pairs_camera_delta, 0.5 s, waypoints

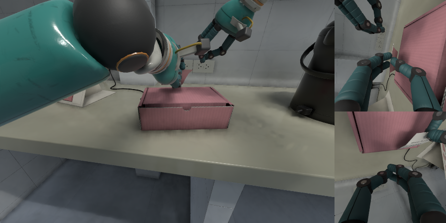R 115 -172 398, -42 45 79, -91 -17 -38, 0, tips 0 -3 143, 12 2 146, -12 3 145. L 29 -113 342, 32 -16 93, 14 98 11, 0, tips 0 8 145, 12 -4 146, -12 -6 147. Base. Head -3 27. Camera 214, 0 -89 -46

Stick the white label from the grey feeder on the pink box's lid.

R: position x=-1 y=+0 z=+0 rotation rx=+0.0 ry=+0.0 rz=-0.1 grip=+1 thumb thumb_x=+0 thumb_y=+9 thumb_z=-5 index index_x=+0 index_y=-7 index_z=-4 middle middle_x=+0 middle_y=-6 middle_z=-3 | L: position x=-1 y=+0 z=+0 rotation rx=+0.0 ry=+0.0 rz=-0.1 thumb thumb_x=+0 thumb_y=-9 thumb_z=-4 index index_x=+0 index_y=+8 index_z=-4 middle middle_x=+0 middle_y=+6 middle_z=-3 | base forward=+0 left=-14 turn_left=+0.1
